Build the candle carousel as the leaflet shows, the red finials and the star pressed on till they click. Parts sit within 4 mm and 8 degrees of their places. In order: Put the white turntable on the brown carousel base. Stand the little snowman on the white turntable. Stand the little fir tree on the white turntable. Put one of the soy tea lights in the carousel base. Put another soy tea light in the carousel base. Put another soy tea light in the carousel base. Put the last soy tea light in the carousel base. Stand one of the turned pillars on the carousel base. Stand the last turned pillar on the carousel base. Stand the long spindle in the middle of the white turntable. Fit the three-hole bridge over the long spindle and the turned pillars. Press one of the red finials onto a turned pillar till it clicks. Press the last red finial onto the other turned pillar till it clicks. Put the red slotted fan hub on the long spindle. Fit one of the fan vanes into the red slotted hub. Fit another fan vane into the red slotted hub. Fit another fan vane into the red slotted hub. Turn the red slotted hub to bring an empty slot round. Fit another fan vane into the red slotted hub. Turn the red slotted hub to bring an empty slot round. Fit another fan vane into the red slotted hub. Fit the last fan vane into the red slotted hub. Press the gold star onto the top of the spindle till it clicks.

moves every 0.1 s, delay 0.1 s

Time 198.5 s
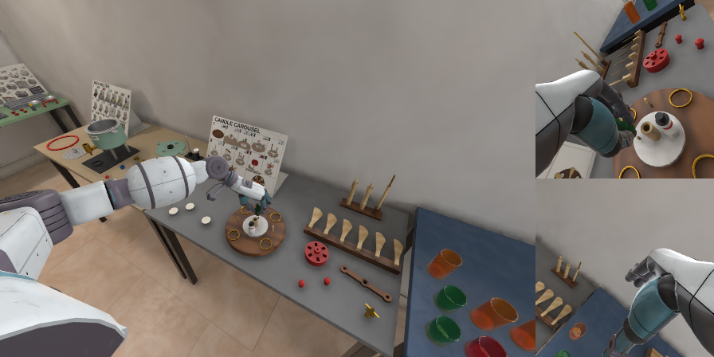C543 R636556326500600500531500595119t521486652i530630654m506630655e653495188 L487670395512599508401511505010t521456652i534428653m508424654e372593324 E518542

hold
L500507499499501500500
L501513500498501500500
L501515500498500500500
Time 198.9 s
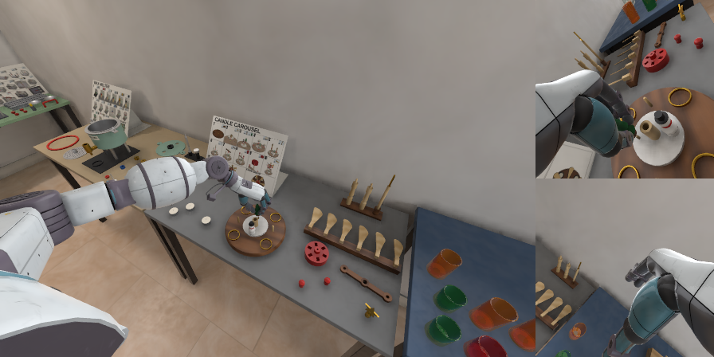C543 R636556326500600500531500595119t521486652i530630654m506630655e653495188 L487672395512599507401512505010t521457652i533428654m508424654e373594324 E518542

L500512501
L500510500
L500508499
L500505500
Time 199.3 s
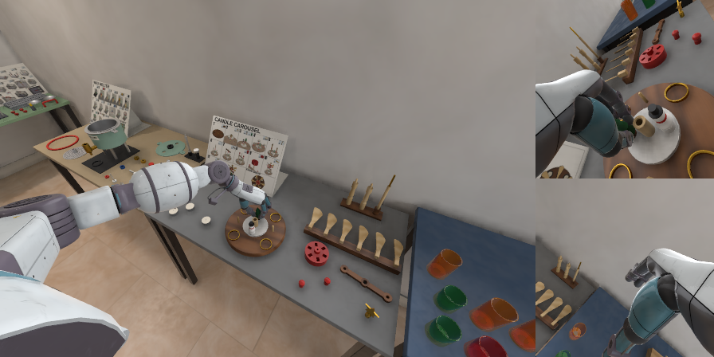C543 R636556326500600500531500595119t521486652i530630654m506630655e653495188 L487677395512599506401512505010t521457652i533428654m508424654e375597324 E518542

hold
hold
hold
Lt500491498i499503499m500507497
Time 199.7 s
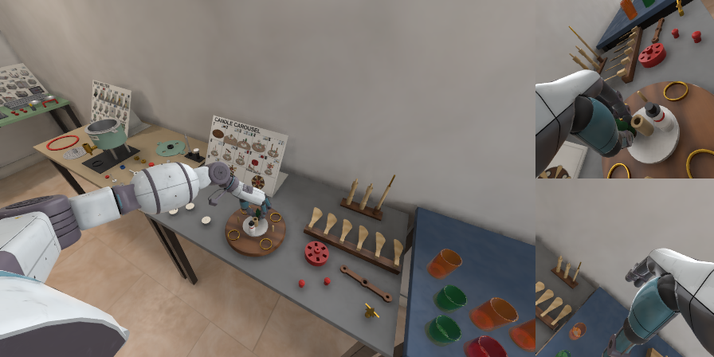C543 R636556326500600500531500595119t521486652i530630654m506630655e653495188 L487677395512599506401512505010t521457652i533428654m508424654e375597324 E518542

Lt501500500i500501500m500501500
Lt500501500i500499500m500499500
hold
Lt500501500i500499500m500499500
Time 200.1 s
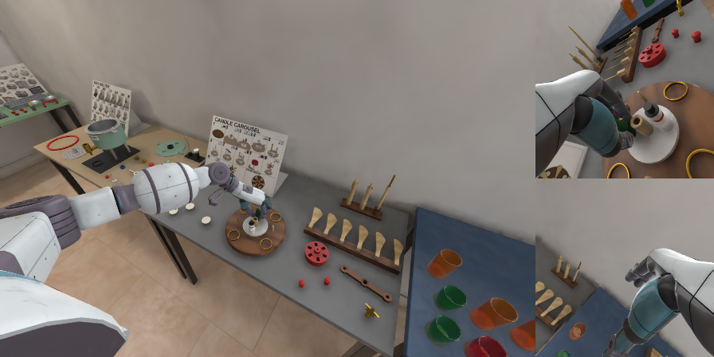C543 R636556326500600500531500595119t521486652i530630654m506630655e653495188 L487677395512599506401512505012t521458652i533427654m508424655e375597324 E518542

Li500499500m500498500
Lt500504500i500496500m500496500
Li500495500m500496500
hold
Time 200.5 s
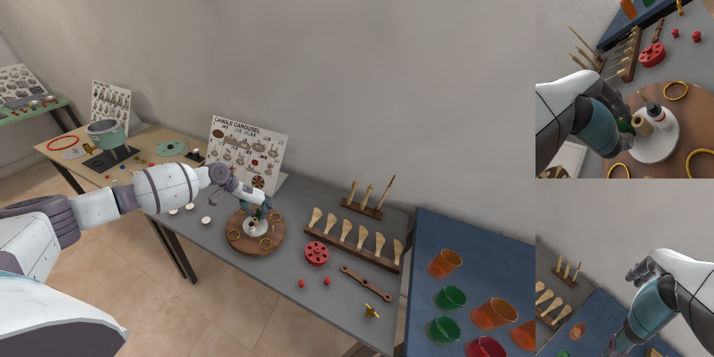C543 R636556326500600500531500595119t521486652i530630654m506630655e653495188 L487677395512599506401512505016t521460652i533425654m508421655e375597324 E518542

Li500497500m501500500
Lt501502500
Lt501502501
Li500499501
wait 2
L500492500t500502500i500498500m500498500
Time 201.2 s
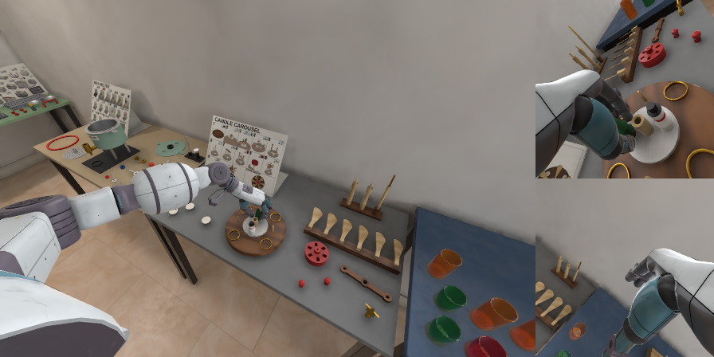C543 R636556326500600500531500595119t521486652i530630654m506630655e653495188 L487677395512599506401512505025t521465653i534420655m509419655e375597324 E518542

L500483500
L497473500
L493469499
L479472501499500501500t500504500i500496500m500496500e483480497
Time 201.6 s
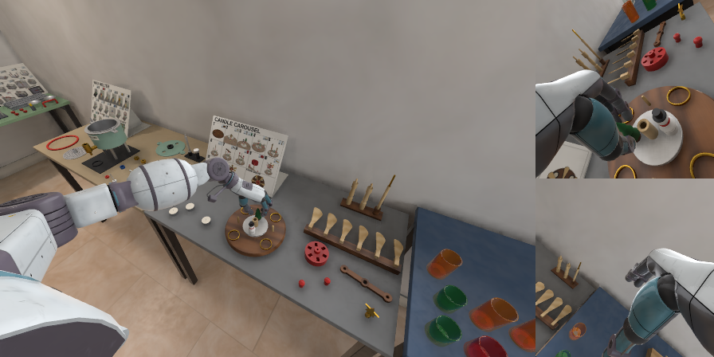C543 R636556326500600500531500595119t521486652i530630654m506630655e653495188 L486671395512599506401512505028t521466653i534418655m509418655e373595324 E518542

L465481501499500502500t500507500i500493500m500493500
L452493502499500503500t500510500i500490500m500491500
L447501502i500493500m500493500
L446508502499500502500
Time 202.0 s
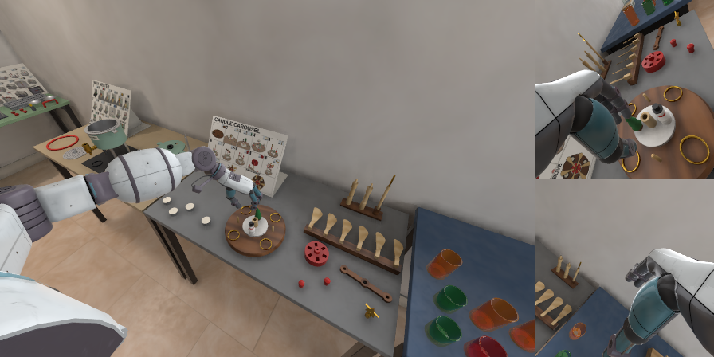C543 R636556325500600500531500595119t521486652i530630654m506630655e652495187 L473662395509599506401509505041t521473653i534411655m509411655e364587321 E518542

L446512501499500503500e481488485
L447515502500500503500e484488487
L449516502500500503500
L452519502499500503500
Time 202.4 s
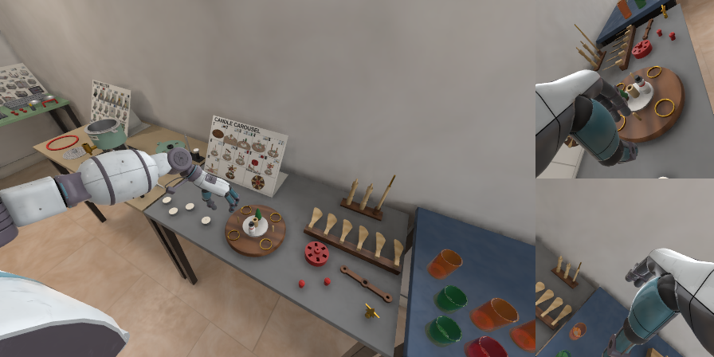C543 R636556325500600500531500595119t521486652i530630654m506630655e653495187 L453666396507600505400506505049t521477653i534407655m509407655e356582314 E518542

L458522501
L472520501500500502500
L486516501
L496509500
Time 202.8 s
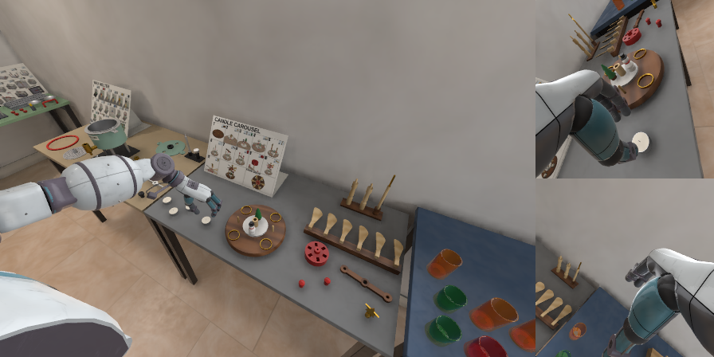C543 R636556325500600500531500595119t521486652i530630654m506630655e653495188 L433675397504600505400504505049t521477653i534407655m509407655e353582310 E518542

hold
hold
hold
L500505500500501500500
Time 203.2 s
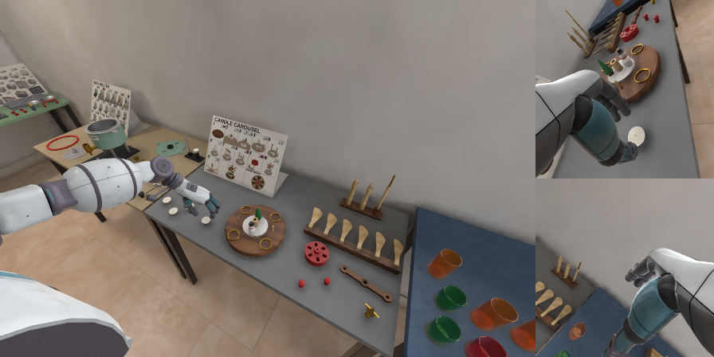C543 R636556325500600500531500595119t521486652i530630654m506630655e652495188 L432677397503600505400503505049t521477653i534407655m509407655e353582310 E518542

L500512500
L501519499
L501521500
L501518500
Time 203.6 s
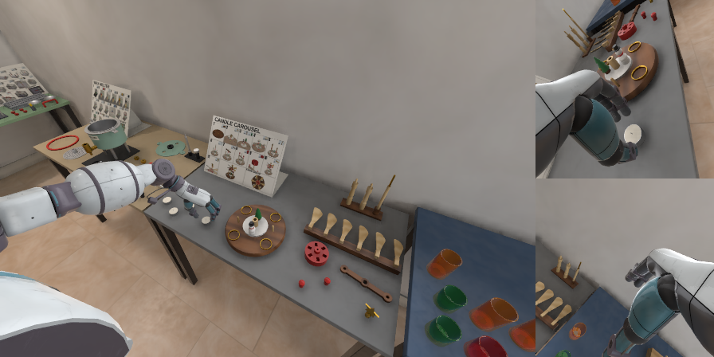C543 R636556326500600500531500595119t521486652i530630654m506630655e653495188 L432681397503600505400503505049t521477653i534407655m509407655e355585310 E518542

L499513500e503504502
L500507499e501500502
hold
hold
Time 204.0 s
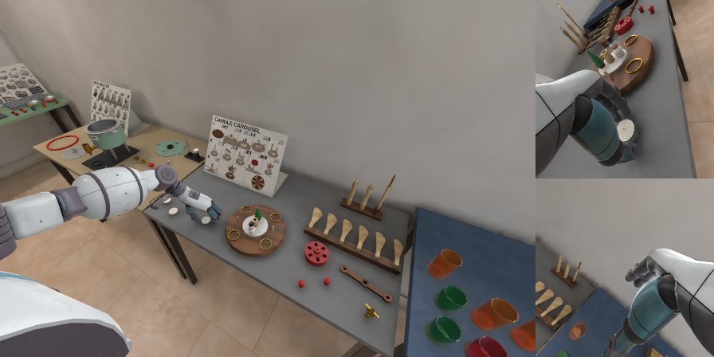C543 R636556325500600500531500595119t521486652i530630654m506630655e653495187 L432688396503600505400503506049t521477653i534407655m509407655e356587311 E518542

Lt500497500i500503500m500502500
Lt500493500i500506500m500506500
Lt500490500i500509500m500509500
Lt500495500i500506500m500506500
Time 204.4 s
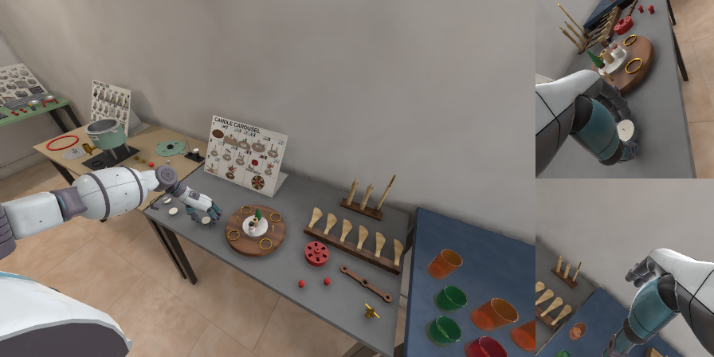C543 R636556325500600500531500595119t521486652i530630654m506630655e653495187 L432688396503600505400503505044t521474653i534410655m509409655e356587311 E518542

Lt500496500i500506500m500506500
Lt500496499i500503499m500503499
Lt502482496i499509498m500508497
Lt503470491i498513496m500513495
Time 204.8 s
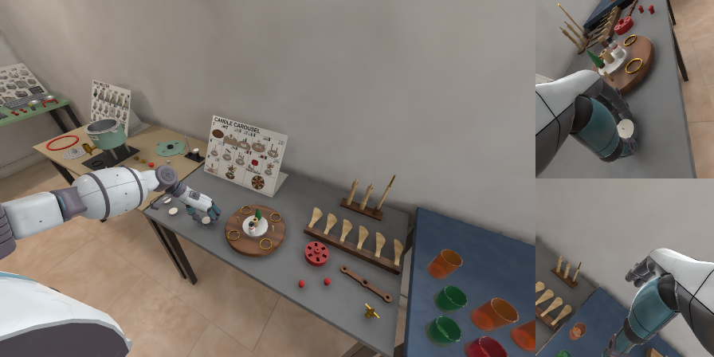C543 R636556325500600500531500595119t521486652i530630654m506630655e653495187 L432688396503600505400503505033t521469654i534417655m509416655e356587311 E518542

L500499501t503467489i498515495m499515494
L500494500t503467489i498517495m499517494
L500488500t503469490m499516494
L500485500t503471490i498516495
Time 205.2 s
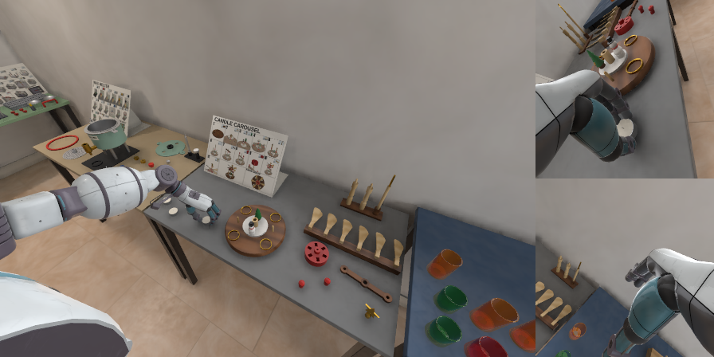C543 R636556325500600500531500595119t521486652i530630654m506630655e653495187 L432687396503600505400503505029t521466653i534418654m508416654e356587311 E518542

L500486500t503472491i498514496m500514495
L500492500t503475492i498513496m500513495
Lt503476493i498512497m500512496
Lt502477493
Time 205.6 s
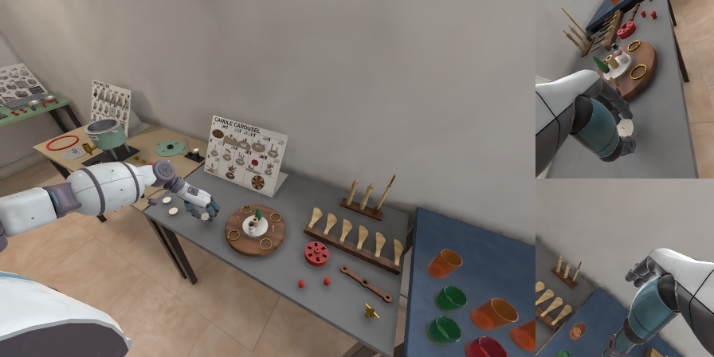C543 R636556325500600500531500595119t521486652i530630654m506630655e653495187 L432682397503600505400502505029t521467653i534418654m509417654e354584310 E518542

Lt502478494m499511496
L501499500t502479494i498511497
L504494498
L510489495t502480494m500510496
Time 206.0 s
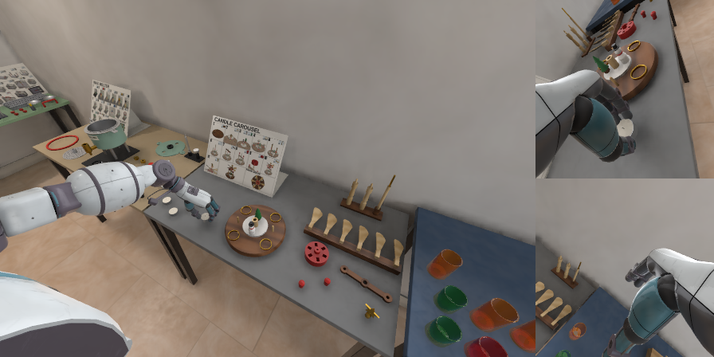C543 R636556325500600500531500595119t521486652i530630654m506630655e653495187 L432681396503600505400503505029t521467653i534418655m508417654e354584310 E518542

L522483489
L533479483t502479494m500511496
L541477480t502476493i499512497m500512496
L543477479t502474492i498513496e501493505
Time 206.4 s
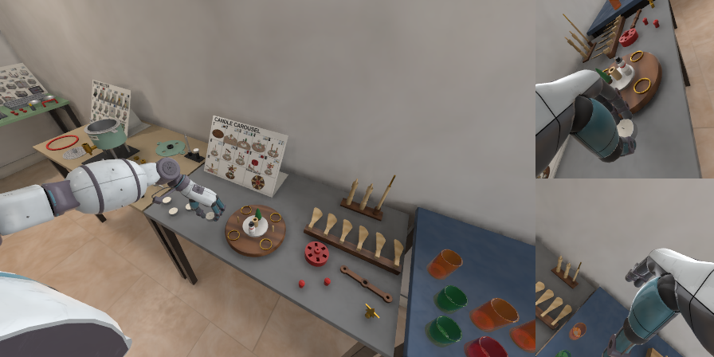C543 R636556325500600500531500595119t521486652i530630654m506630655e653495187 L441675392503600505400502505030t521467653i534418655m509417654e353582310 E518542

L545478479
L544478480
L545481478
L545482478
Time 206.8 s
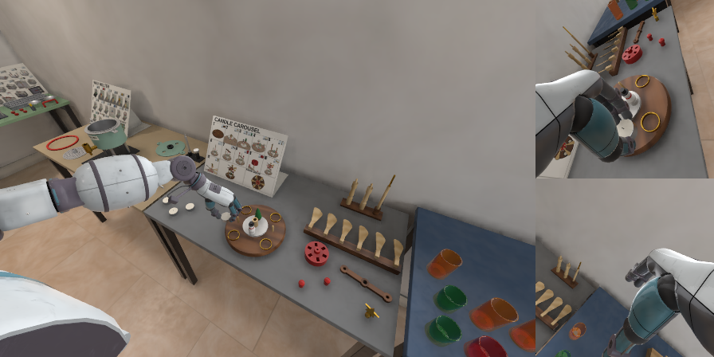C543 R636556325500600500531500595119t521486652i530630654m506630655e652495188 L459666383502600505400502505029t521467653i533418654m509417654e354580312 E518542

L546486478499500500500
L546493478e515509514
L544506479e518513513
L541519481500500499500e520519511
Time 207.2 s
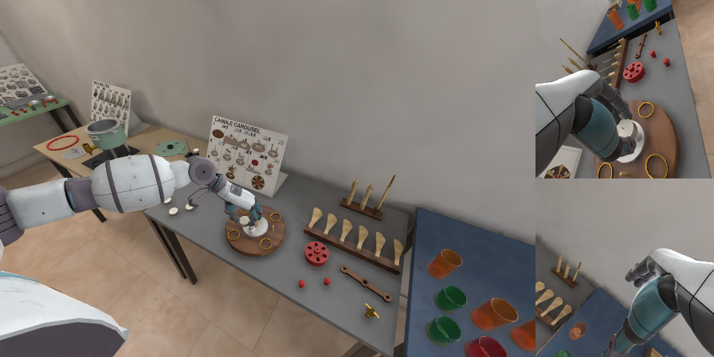C543 R636556325500600500531500595119t521486652i530630654m506630655e653495188 L476660375502600504400502505029t521467653i533418654m509417654e359583317 E518542

L535531484
L527538486
L517530492
L508520496
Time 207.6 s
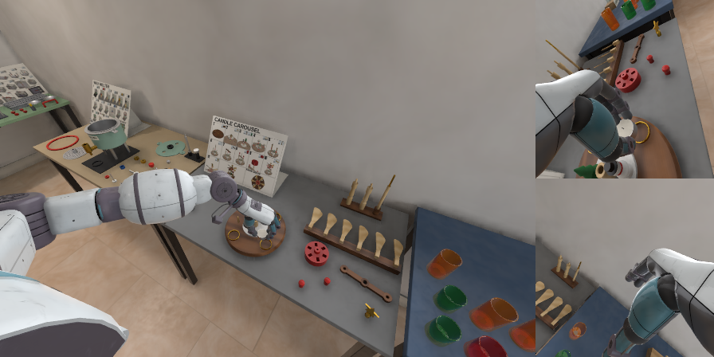C543 R636556325500600500531500595119t521486652i530630654m506630655e652495188 L493672367502600504400502505029t521467653i533418654m509417654e368593321 E518542

L502510498
L500504499
hold
hold
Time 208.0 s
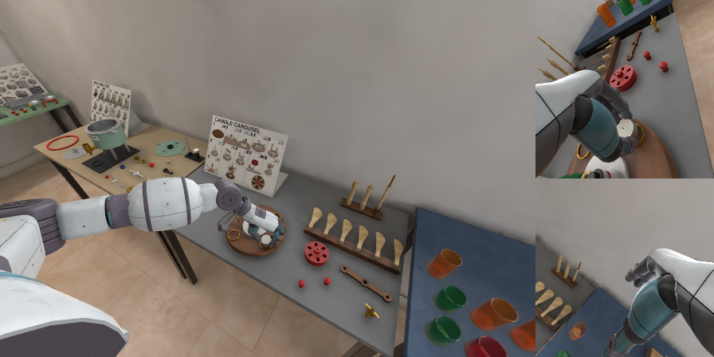C543 R636556325500600500531500595119t521486652i530630654m506630655e653495188 L496677365503600504400503505029t521467653i533418654m509417654e370596321 E518542

L499505501499500500500
L499509501
L499510500499500500500
L500509500
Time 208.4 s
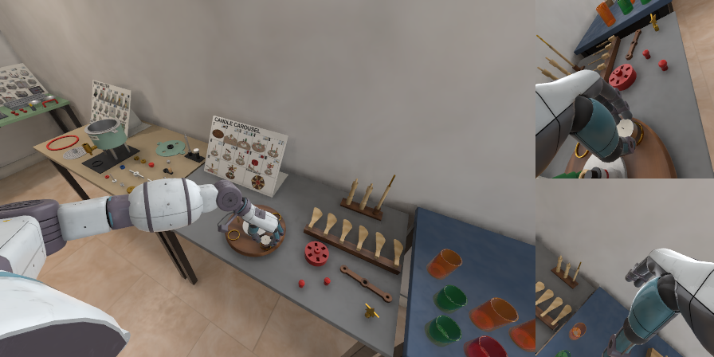C543 R636556326500600500531500595119t521486652i530630654m506630655e652495188 L495679366503600503400503505029t521467653i533418654m509417654e371597321 E518542

L500508500
L500507500
L500504500
Lt503473492m499513496
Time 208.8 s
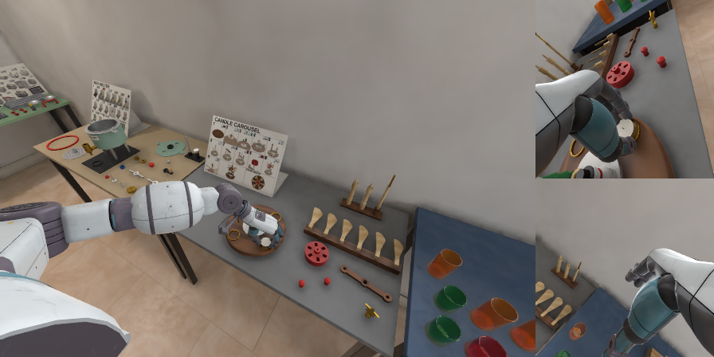C543 R636556326500600500531500595119t521486652i530630654m506630655e653495188 L495682366503600503400503505029t521467653i533418654m509417654e371598320 E518542

Li499513497
hold
Lt502479494i499510497m500509497
Lt501493499i499503499m500503499
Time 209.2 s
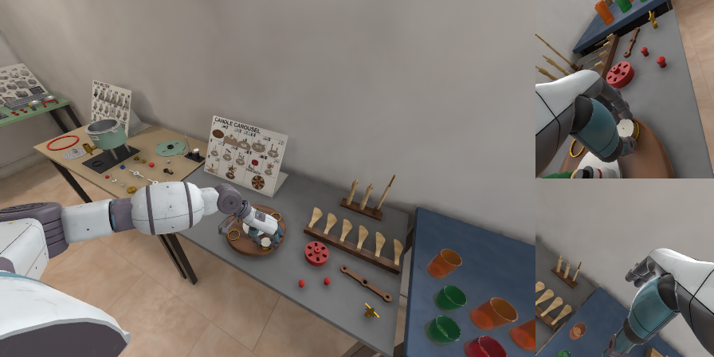C543 R636556326500600500531500595119t521486652i530630654m506630655e653495188 L495682366503600503400503505029t521467653i534418655m508417654e371598320 E518542

Lt500501500i499500500m500500501
Li499499500m500499500
Li500499500
Lt500499500i500498500m500498501
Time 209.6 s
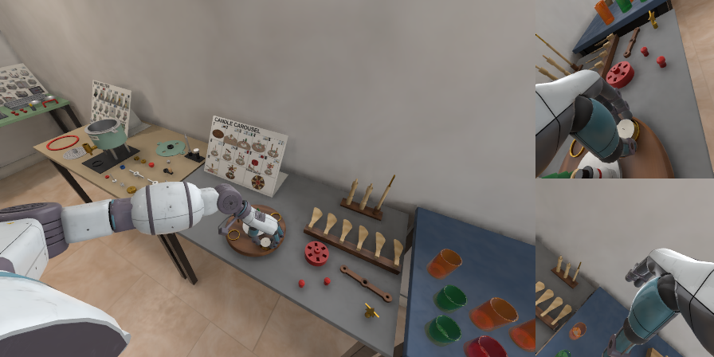C543 R636556326500600500531500595119t521486652i530630654m506630655e653495188 L495682366503600503400503505033t521470653i533417655m508417653e371598320 E518542

Lt500501500i500497500m500496501
Lt500502500i500496500m500494502
Lt500502500
Lt500501499i500499500m500493502
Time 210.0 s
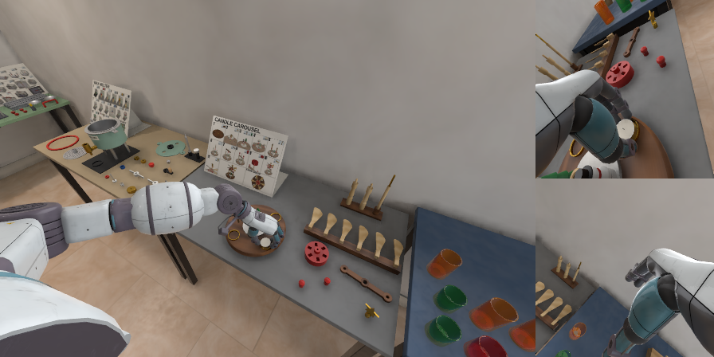C543 R636556326500600500531500595119t521486652i530630654m506630655e653495188 L495682366503600503400503505036t521471653i533414655m508416653e371598320 E518542

Lm500493502
Lm500493503
Lm500493503
Lm500492503
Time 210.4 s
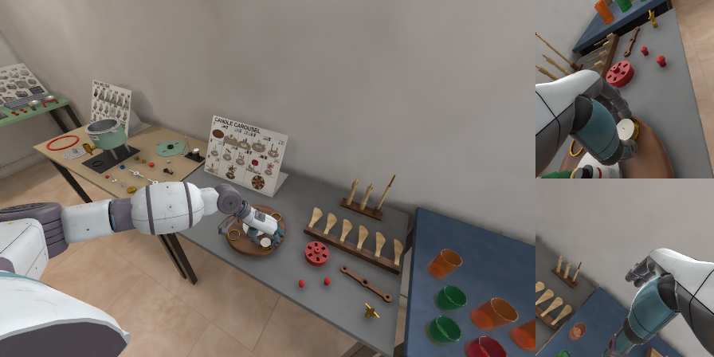C543 R636556326500600500531500595119t521486652i530630654m506630655e653495188 L495682366503600503400503505038t521472652i533413655m508415653e371598320 E518542

L500503500499500500500
hold
L501503500m500492503
L501501500t500502501i500498500m500489503
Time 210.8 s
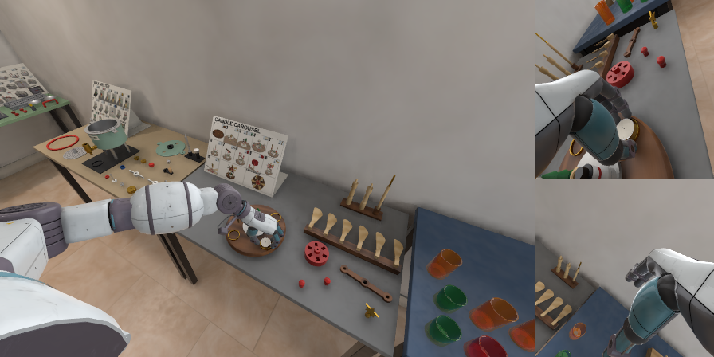C543 R636556326500600500531500595119t521486652i530630654m506630655e653495188 L495682366504600503400504505039t521472652i533413655m508414653e371598320 E518542

L501495500i500497500m500488503
L499484502t500502501i500497500m501496500
L489471508t500503500i500496500m501502499
L477464513500502500500m500504499
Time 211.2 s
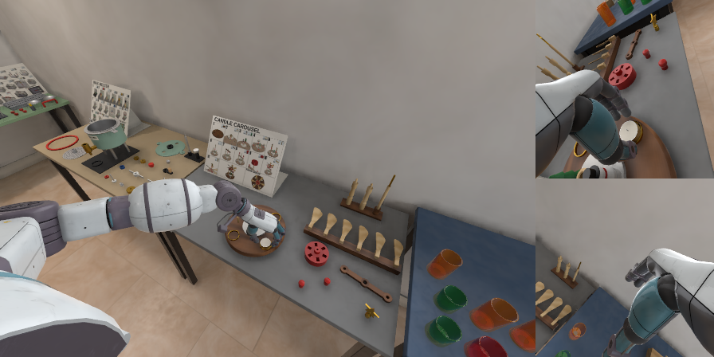C543 R636556325500600500531500595119t521486652i530630654m506630655e652495187 L495678366503600503400503505048t521475653i534410655m509404656e370597320 E518542

L466465518500503500500m500503499
L460471522500504500500e481474495
L455480525500504500500e483477494
L453487528500504500500e485483494
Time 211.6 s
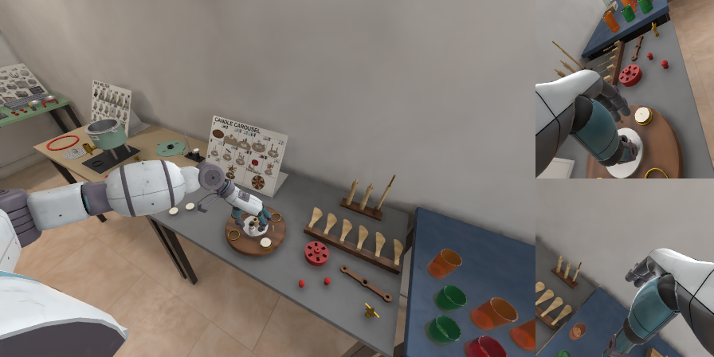C543 R636556326500600500531500595119t521486652i530630654m506630655e653495188 L480664375504600503401503510049t521477653i534407655m509407655e363587319 E518542

L452496528499504501500e489490494
L451503528499504501500e493494495
L452505530500504500500e496495496
L452510528500504500500e498498498
